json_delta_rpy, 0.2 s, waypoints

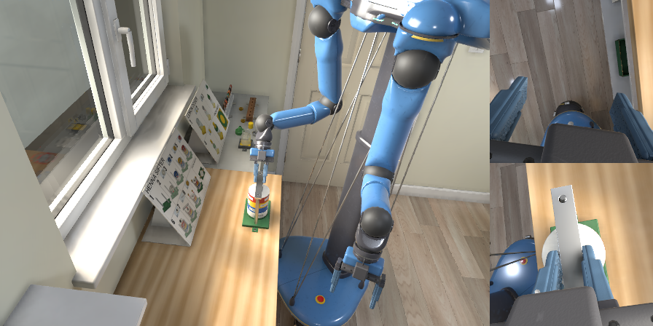R 351 -89 181, 28 51 -81, 87 -49 -1, 25. L 352 491 240, 22 22 -95, 65 -76 -3, 94. Base. Camera 855 846 1076, -33 -72 -61, -92 39 4

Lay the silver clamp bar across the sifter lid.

{"right": {"position": {"x": 0.2, "y": 0.1, "z": -6.3}, "rotation": {"roll": 0.1, "pitch": -0.1, "yaw": -0.1}, "grip": 0.00}, "left": {"position": {"x": 0.3, "y": -0.7, "z": 0.4}, "rotation": {"roll": -0.2, "pitch": 0.5, "yaw": 0.0}}, "base": {"forward": -0.1, "left": -0.1, "turn_left": 0.0}}
